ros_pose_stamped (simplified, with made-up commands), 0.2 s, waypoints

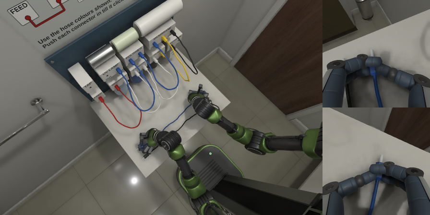R 546 -195 9, 16 -70 -70, -87 -43 23, 0, tips 0 -8 127, 12 -2 127, -12 15 131. L 531 285 9, 13 71 -69, 89 -39 -23, 0, tips 0 6 126, 12 0 126, -12 -16 131. Base. Camera 417 254 991, 20 -20 -96, -65 -76 2
right_pose: {position: {x: 0.5457, y: -0.1953, z: 0.0093}, orientation: {x: 0.805, y: -0.449, z: 0.262, w: 0.286}}
right_gripper: {position: 0.0000}
right_thumb: {thumb_x: 0.0000, thumb_y: -0.0075, thumb_z: 0.1273}
right_index: {index_x: 0.0115, index_y: -0.0018, index_z: 0.1268}
right_middle: {middle_x: -0.0115, middle_y: 0.0150, middle_z: 0.1313}
left_pose: {position: {x: 0.5312, y: 0.2849, z: 0.0087}, orientation: {x: -0.793, y: -0.467, z: -0.255, w: 0.297}}
left_gripper: {position: 0.0000}
left_thumb: {thumb_x: 0.0000, thumb_y: 0.0064, thumb_z: 0.1260}
left_index: {index_x: 0.0115, index_y: 0.0003, index_z: 0.1258}
left_middle: {middle_x: -0.0115, middle_y: -0.0159, middle_z: 0.1311}
base: {forward: 0.0000, left: 0.0000, turn_left: 0.000}

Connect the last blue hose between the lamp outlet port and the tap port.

right_pose: {position: {x: 0.5522, y: -0.1877, z: 0.0493}, orientation: {x: 0.803, y: -0.451, z: 0.262, w: 0.287}}
right_thumb: {thumb_x: 0.0000, thumb_y: -0.0051, thumb_z: 0.1284}
right_index: {index_x: 0.0115, index_y: -0.0018, index_z: 0.1264}
right_middle: {middle_x: -0.0115, middle_y: -0.0015, middle_z: 0.1199}
left_pose: {position: {x: 0.5312, y: 0.2849, z: 0.0487}, orientation: {x: -0.809, y: -0.453, z: -0.271, w: 0.258}}
left_thumb: {thumb_x: 0.0000, thumb_y: 0.0030, thumb_z: 0.1258}
left_index: {index_x: 0.0115, index_y: 0.0002, index_z: 0.1266}
left_middle: {middle_x: -0.0115, middle_y: -0.0018, middle_z: 0.1237}
base: {forward: 0.0006, left: 0.0000, turn_left: 0.000}
